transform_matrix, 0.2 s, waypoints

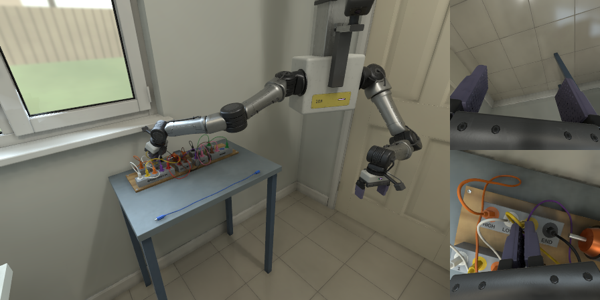R 110 -912 891, -37 -38 -85, -78 62 6, 5. L 448 8 766, 0 0 -100, 0 -100 0, 94. Base. Camera 1133 -693 1371, -90 12 -43, 15 99 -5
right matrix: -0.503 -0.780 -0.373 0.110 -0.684 0.623 -0.380 -0.912 0.529 0.063 -0.846 0.891; gripper: 0.005
left matrix: 1.000 0.000 0.000 0.448 0.000 -1.000 0.000 0.008 0.000 0.000 -1.000 0.766; gripper: 0.094
base: 0.000 0.000 0.000

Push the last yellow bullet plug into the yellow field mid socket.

right matrix: -0.504 -0.780 -0.371 0.109 -0.683 0.622 -0.382 -0.908 0.529 0.061 -0.847 0.885; gripper: 0.000
left matrix: 1.000 0.000 0.000 0.449 0.000 -1.000 0.000 0.008 0.000 0.000 -1.000 0.765
